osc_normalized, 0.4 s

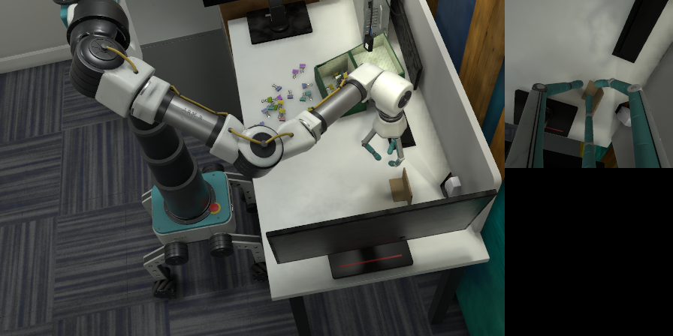R 659 -244 107, 0 0 -100, 99 -17 0, 27, tips 0 -20 199, 17 10 200, -17 10 200. Camera 381 -1094 1525, -6 53 -84, 98 -12 -15

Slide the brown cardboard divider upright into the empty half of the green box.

[0.090, -0.132, 0.002, -0.004, -0.013, 0.050, 0.68, 0.000, 0.000, 0.000, 0.000, 0.000, 0.000, 0.000, 0.000, 0.000]
